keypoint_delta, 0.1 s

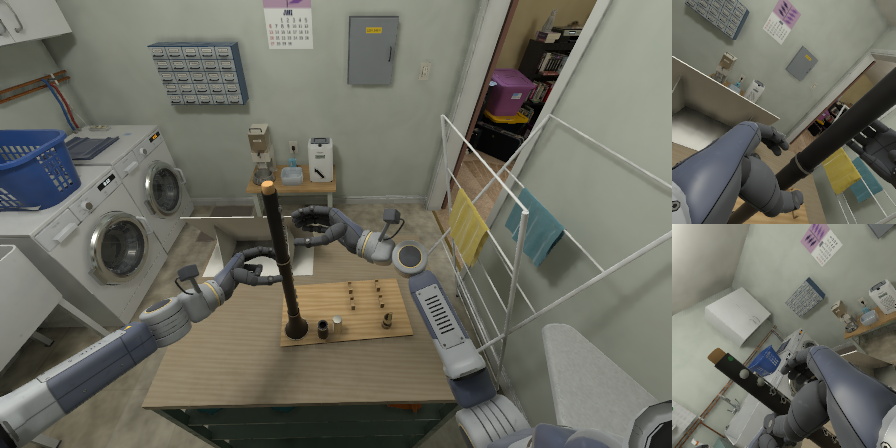R -78 390 417, -99 5 -16, -16 -6 99, 61, tips 17 9 124, 20 85 126, 4 85 125, -13 85 122, -28 85 110. L -146 504 407, 93 26 25, 27 -2 -96, 58, tips 15 -10 124, 24 -84 125, 7 -83 125, -10 -41 61, -22 -40 56. Base. Head -5 42. Camera 835, 0 67 74, 100 0 0

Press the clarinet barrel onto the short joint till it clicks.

R525512506505524497500523486t498500500i500500500m500499500r500501500l500501500 L479491494502500496500500505t500500500i500499500m500499500r500500503l500500502 B500500500
